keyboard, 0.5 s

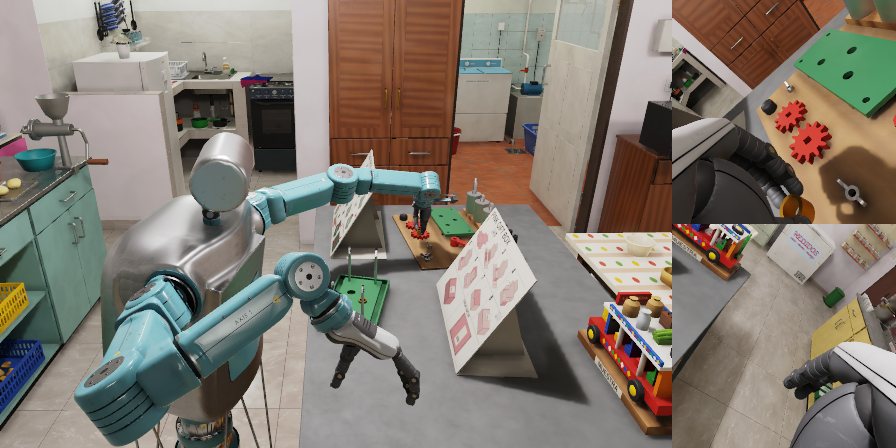R 54 572 658, 0 100 0, 98 0 -22, 96, tips 15 -12 123, 21 106 124, 4 106 125. L 286 761 1657, 0 100 0, 12 0 -99, 17, tips 16 -31 124, 24 -62 125, 6 -64 125. Base. Camera 854, 0 41 91, 100 1 0

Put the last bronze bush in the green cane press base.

L> d7 r49 s21 e23 x15 thumb 0 -1 0 middle 0 1 -1
